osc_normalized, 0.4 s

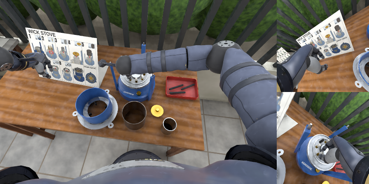R 550 0 161, -2 0 -100, 97 -26 -2, 1, tips 15 36 125, 16 57 126, 7 45 63, -10 43 56, -22 42 50. L 530 360 254, -1 0 -100, -100 0 1, 12, tips 15 -28 124, 15 -66 125, 6 -44 74, -10 -40 66, -21 -39 60. Base. Head -5 60. Camera 117 -5 737, 50 -4 -87, -9 -100 0

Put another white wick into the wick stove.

[0.002, 0.001, -0.041, 0.000, 0.000, 0.000, 1.00, 0.000, 0.000, 0.000, 0.000, 0.000, 0.000, 0.000, 0.000, 0.000, 0.000, 0.000, 0.000, 0.000, 0.000, 0.000, 0.000, 0.000, 0.000, 0.000, 0.000, 0.000, 0.76, 0.000, 0.000, 0.000, 0.000, 0.000, 0.000, 0.000, 0.000, 0.000, 0.000, 0.000, 0.000, 0.000, 0.000, 0.000, 0.000, 0.000, 0.000, 0.000, 0.000]
